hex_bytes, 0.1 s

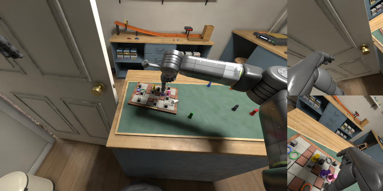R 121 375 464, 4 100 2, 26 -3 97, 71, tips 16 -12 123, 16 105 124, 6 44 75, -10 40 66, -21 39 59. L -373 141 258, 0 100 0, 14 0 -99, 96, tips 15 12 123, 21 -106 124, 4 -106 125, -13 -107 122, -28 -104 102. Base. Camera 1331, 1 70 71, 100 -1 0

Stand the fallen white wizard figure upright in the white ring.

7CE7F18038398657AC4E27F283680C7F477D81B8008008008008008008008008007FB7FE802800800800000800800800800800800800800800800800800800800800800800800
